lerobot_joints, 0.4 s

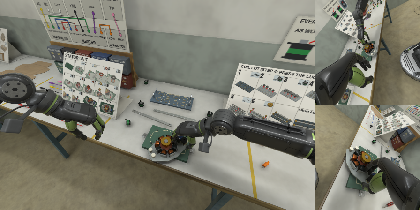R joints 75 43 -91 107 72 -45 5, 455 -65 860, 1 0 -100, 47 88 1, 35, tips 15 23 124, 24 76 126, 5 70 125, -10 41 65, -21 40 59. L joints 124 81 -118 123 116 -60 -33, 361 253 1005, -1 1 -100, -36 93 1, 24, tips 15 -27 124, 24 -66 125, 6 -66 126, -10 -41 66, -21 -39 60. Torso joints 405. Base. Head 6 41. Camera 106 9 1382, 75 7 -66, 10 -100 0
{"right_j1.pos": 74.7, "right_j2.pos": 43.0, "right_j3.pos": -90.8, "right_j4.pos": 107.4, "right_j5.pos": 72.2, "right_j6.pos": -45.4, "right_j7.pos": 5.2, "right_grip.pos": 36, "right_thumb_x.pos": 15.0, "right_thumb_y.pos": 23.2, "right_thumb_z.pos": 124.2, "right_index_x.pos": 24.1, "right_index_y.pos": 75.9, "right_index_z.pos": 125.9, "right_middle_x.pos": 5.4, "right_middle_y.pos": 70.1, "right_middle_z.pos": 125.1, "right_ring_x.pos": -9.6, "right_ring_y.pos": 40.8, "right_ring_z.pos": 64.7, "right_little_x.pos": -21.1, "right_little_y.pos": 39.6, "right_little_z.pos": 58.9, "left_j1.pos": 123.6, "left_j2.pos": 80.8, "left_j3.pos": -118.5, "left_j4.pos": 122.6, "left_j5.pos": 116.2, "left_j6.pos": -59.9, "left_j7.pos": -33.2, "left_grip.pos": 25, "left_thumb_x.pos": 14.9, "left_thumb_y.pos": -27.4, "left_thumb_z.pos": 124.3, "left_index_x.pos": 23.9, "left_index_y.pos": -66.4, "left_index_z.pos": 125.1, "left_middle_x.pos": 6.0, "left_middle_y.pos": -65.7, "left_middle_z.pos": 125.6, "left_ring_x.pos": -10.0, "left_ring_y.pos": -40.6, "left_ring_z.pos": 66.1, "left_little_x.pos": -21.2, "left_little_y.pos": -39.0, "left_little_z.pos": 59.7, "t1.pos": 404.9, "forward.pos": 0.0, "left.pos": 0.0, "turn_left.pos": 0.0, "pan.pos": 5.6, "tilt.pos": 41.2}

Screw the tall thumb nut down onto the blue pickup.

{"right_j1.pos": 74.0, "right_j2.pos": 37.0, "right_j3.pos": -86.8, "right_j4.pos": 91.6, "right_j5.pos": 105.6, "right_j6.pos": -57.7, "right_j7.pos": -52.7, "right_grip.pos": 32, "right_thumb_x.pos": 14.7, "right_thumb_y.pos": 23.0, "right_thumb_z.pos": 124.1, "right_index_x.pos": 23.6, "right_index_y.pos": 69.4, "right_index_z.pos": 125.0, "right_middle_x.pos": 6.5, "right_middle_y.pos": 69.6, "right_middle_z.pos": 124.9, "right_ring_x.pos": -9.6, "right_ring_y.pos": 39.8, "right_ring_z.pos": 65.7, "right_little_x.pos": -21.1, "right_little_y.pos": 38.6, "right_little_z.pos": 59.9, "left_j1.pos": 123.7, "left_j2.pos": 80.9, "left_j3.pos": -118.4, "left_j4.pos": 122.7, "left_j5.pos": 116.1, "left_j6.pos": -60.0, "left_j7.pos": -33.2, "left_grip.pos": 25, "left_thumb_x.pos": 14.7, "left_thumb_y.pos": -26.9, "left_thumb_z.pos": 124.3, "left_index_x.pos": 23.9, "left_index_y.pos": -66.4, "left_index_z.pos": 125.1, "left_middle_x.pos": 6.0, "left_middle_y.pos": -65.7, "left_middle_z.pos": 125.7, "left_ring_x.pos": -10.0, "left_ring_y.pos": -40.7, "left_ring_z.pos": 65.2, "left_little_x.pos": -20.9, "left_little_y.pos": -38.9, "left_little_z.pos": 59.7, "t1.pos": 404.8, "forward.pos": 0.0, "left.pos": 0.0, "turn_left.pos": 0.0, "pan.pos": 5.8, "tilt.pos": 41.2}
